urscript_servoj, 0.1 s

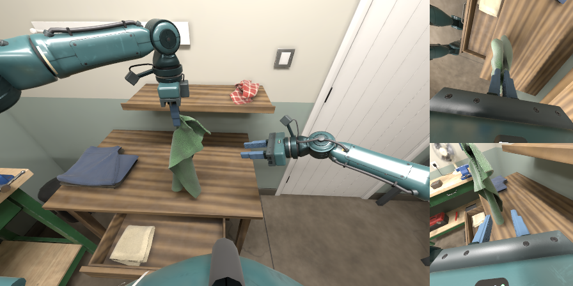R joints 65 53 -79 99 -49 30 -63, 512 -81 1073, 27 89 -38, 95 -30 -2, 41. L joints 109 29 -97 82 106 -95 152, 514 138 1181, 0 0 -100, 98 17 0, 7. Torso joints 498. Base. Head 3 40. Camera 114 4 1435, 76 4 -64, 5 -100 0
servoj([1.1369, 0.9267, -1.3806, 1.7353, -0.8608, 0.5321, -1.0937]) # right
rq_move(159) # right
servoj([1.8952, 0.5080, -1.6915, 1.4293, 1.8434, -1.6537, 2.6600]) # left
rq_move(240) # left
set_torso([0.498])
set_base([0.000, 0.000, 0.0000])
set_head([0.0517, 0.6997])

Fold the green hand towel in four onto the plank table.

servoj([1.1657, 0.8822, -1.3310, 1.7181, -0.8208, 0.6018, -1.1014]) # right
servoj([1.8956, 0.5080, -1.6915, 1.4289, 1.8438, -1.6536, 2.6638]) # left
rq_move(245) # left
